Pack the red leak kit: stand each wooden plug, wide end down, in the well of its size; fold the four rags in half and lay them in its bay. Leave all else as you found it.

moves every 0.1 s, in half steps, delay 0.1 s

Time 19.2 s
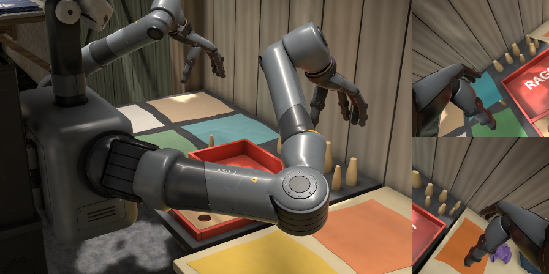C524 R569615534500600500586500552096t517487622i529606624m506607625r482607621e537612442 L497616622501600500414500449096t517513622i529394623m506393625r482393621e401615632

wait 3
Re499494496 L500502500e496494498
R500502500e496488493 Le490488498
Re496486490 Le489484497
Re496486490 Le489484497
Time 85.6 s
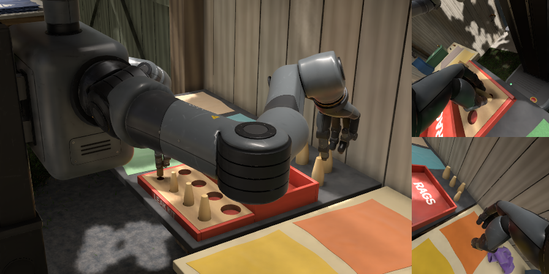C524 R566621512500600500563500578035t517521624i526572625m506572625r487540567e515579410 L469662579502600493473507596007t516467624i525441625m506446624r486457556e380595624

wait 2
L499500499499500499500
hold
L499502496497500497500
L499504493499500496500
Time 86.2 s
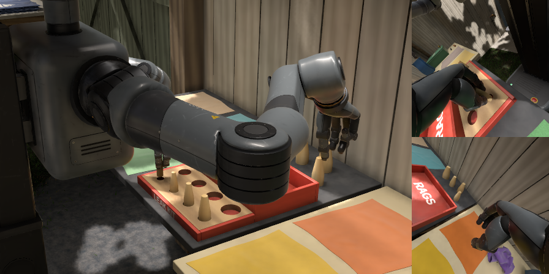C524 R566621512500600500563500578035t517521624i526572625m506572625r487540567e515579410 L469662579503600492473508596007t516467624i525441625m506446624r486457556e380595624

L497504494499500496500
hold
L499500499
hold
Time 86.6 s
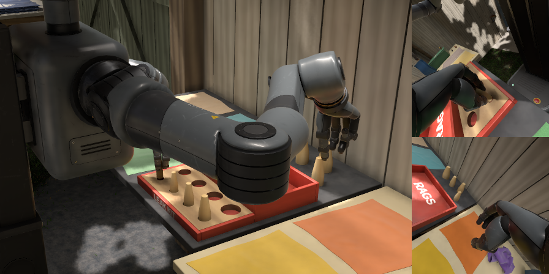C524 R566621512500600500563500578035t517521624i526572625m506572625r487540567e515579410 L468663578505599491473510596007t516467624i525441625m506446624r486457556e379595623

L500500500
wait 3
L503500500
L503502500
L500504500
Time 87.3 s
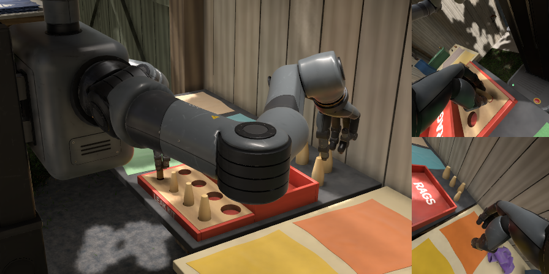C524 R566621512500600500563500578035t517521624i526572625m506572625r487540567e515579410 L469663578505599491473510596007t516467624i525441625m506446624r486457556e379595623

L500504500
L500504500
L500506500
L500506500
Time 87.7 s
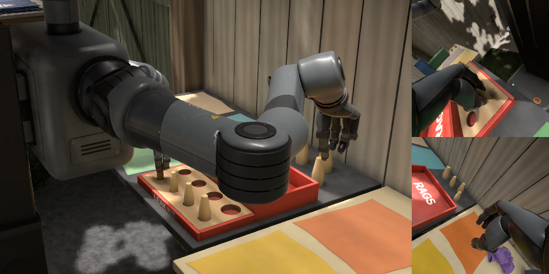C524 R566621512500600500563500578035t517521624i526572625m506572625r487540567e515579410 L469664578505599491473510596007t516467624i525441625m506446624r486457556e379596623

L500504500
L499504499
hold
hold
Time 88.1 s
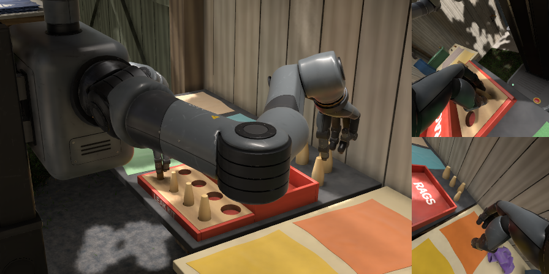C524 R566621512500600500563500578035t517521624i526572625m506572625r487540567e515579410 L469665578505599491473510596007t516467624i525441625m506446624r486457556e379597623

hold
L500504500
L500506500
L501508501
L500508503
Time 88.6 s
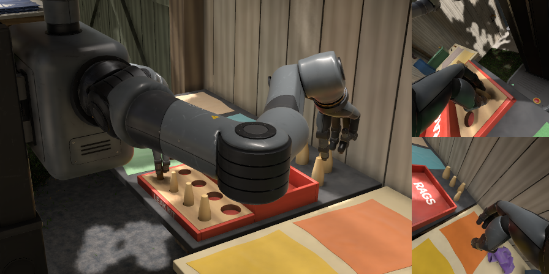C524 R566621512500600500563500578035t517521624i526572625m506572625r487540567e515579410 L469666578505599491473510596007t516467624i525441625m506446624r486457556e379597623

L499508501
L500508500
hold
hold
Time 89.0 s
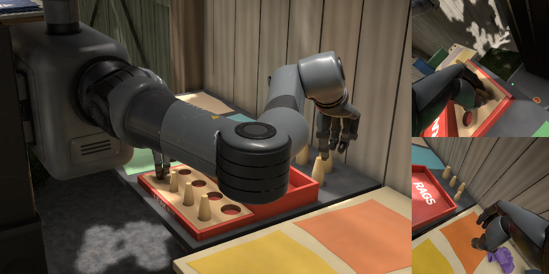C524 R566621512500600500563500578035t517521624i526572625m506572625r487540567e515579410 L469667578505599491473510596007t516467624i525440625m506446624r486457556e380598622

hold
Lt501495499i500505499m500500499
Lt500501500i500501500m500501500
Li500499500m500499500
Lt500502500i500499500m500498501
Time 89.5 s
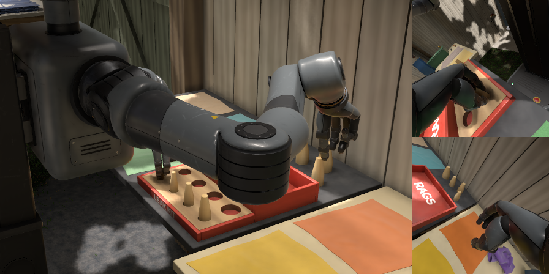C524 R566621512500600500563500578035t517521624i526572625m506572625r487540567e515579410 L469667578505599491473510596009t516468624i525440625m506446624r486457556e380598622

Lt500502500i500498500m500497500
Lt500503500i500497500m500496500
Lt500507500i501492499m500487500r500501504
Lt501508500i501491499m500486500r500501505
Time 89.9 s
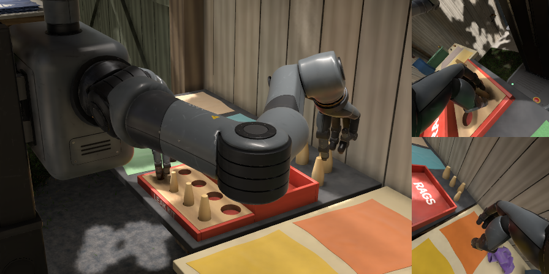C524 R566621512500600500563500578035t517521624i526572625m506572625r487540567e515579410 L469668578505599491473510596015t516471624i525436625m506442624r486457556e380598622

Lr500501505
Lt500503500i500497500r500501506
Lr500501505
Lr500501504
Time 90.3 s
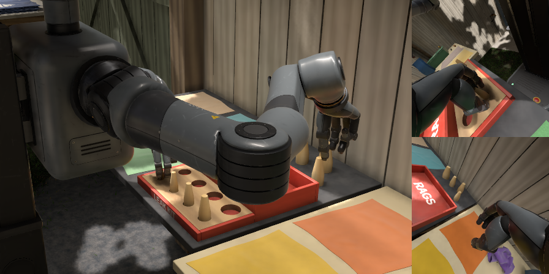C524 R566621512500600500563500578035t517521624i526572625m506572625r487540567e515579410 L469668578505599491473510596033t517478624i526428625m506429624r487459564e380598622

hold
Lt500499500r500500501
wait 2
L500494500t500505500i500495500m500495500
L500484500t500506500i501494500m500494500
L500470500
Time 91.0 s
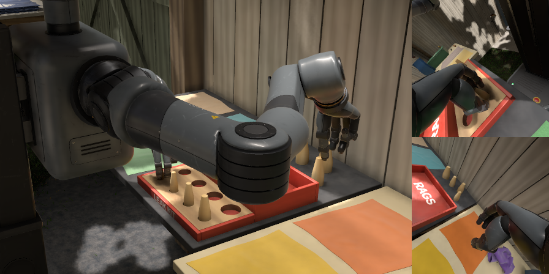C524 R566621512500600500563500578035t517521624i526572625m506572625r487540567e515579410 L469667578505599491473510596034t517478624i526427625m506428624r487460566e380598622

L501458501501500501500
L508444500503498503500m500499500
L520434504503494503500
L548446507503482503500
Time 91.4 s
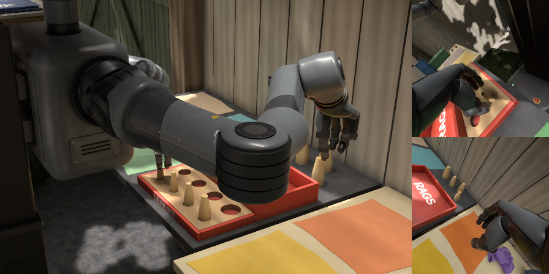C524 R566621512500600500563500578035t517521624i526572625m506572625r487540567e515579410 L469658578504600492472509596044t517483624i526423625m506423624r487460566e380594624

L577466513504472504500
L593480512504466504500
L597484510506466503500
L596488506504466502500
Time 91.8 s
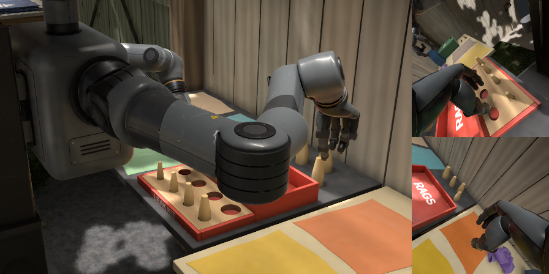C524 R566621512500600500563500578035t517521624i526572625m506572625r487540567e515579410 L484650581502600495455505589044t517484624i526422625m506423624r487460566e389597626

L595492505503464500500
L595496502501464499500
L596498501503464497500
L598500499503464497500
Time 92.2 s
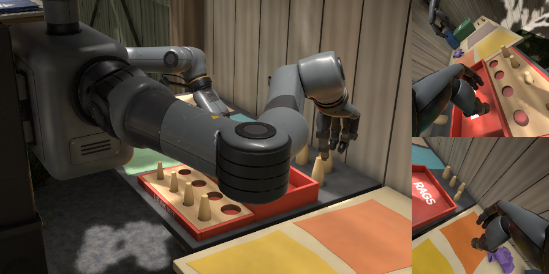C524 R566621512500600500563500578035t517521624i526572625m506572625r487540567e515578410 L504648582501600498434502575044t517484624i526422625m506423624r487460566e405605627

L596500498501466499500
L595500499503466500500
L595498499503464500500
L596498498501464499500
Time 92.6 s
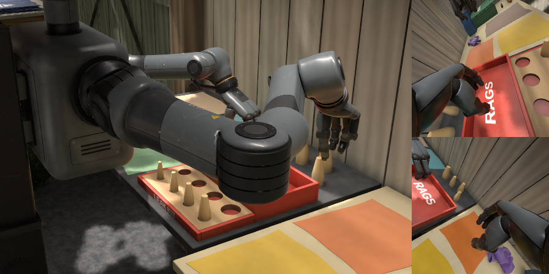C524 R566621512500600500563500578035t517521624i526572625m506572625r487540567e515578410 L525647582500600499417501556044t517484624i526422625m506423624r487460566e422610623

L595500499503464497500
L596500501503464497500
L596500501501466499500
L596498501501466499500
